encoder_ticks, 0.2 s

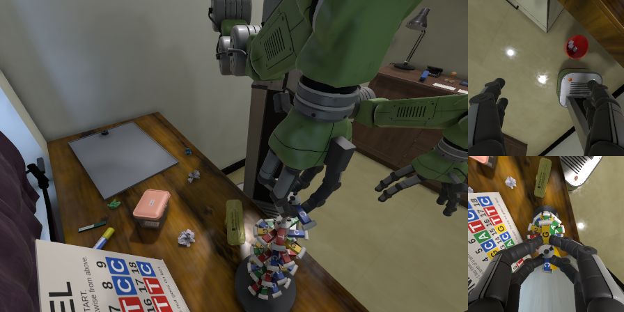R joints -26 55 40 23 105 164 6, 610 62 328, -1 0 -100, -58 82 0, 5, tips 19 -10 145, 18 11 145, -18 12 145, -18 -10 145. L joints 35 -36 85 70 105 164 161, 358 390 156, 0 0 -100, 0 -100 0, 126, tips 18 74 147, 18 -74 147, -18 -74 147, -18 74 147. Torso joints 690. Base. Camera 840 27 579, -76 -19 -63, -27 96 3
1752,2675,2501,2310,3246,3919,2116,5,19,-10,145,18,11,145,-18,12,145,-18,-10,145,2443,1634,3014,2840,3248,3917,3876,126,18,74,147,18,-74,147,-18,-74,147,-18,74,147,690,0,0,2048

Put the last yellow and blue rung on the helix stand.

1752,2670,2494,2323,3251,3915,2120,0,18,12,132,18,-21,125,-18,-21,125,-18,23,125,2443,1634,3015,2840,3247,3918,3876,126,18,74,147,18,-74,147,-18,-74,147,-18,74,147,690,0,0,2048
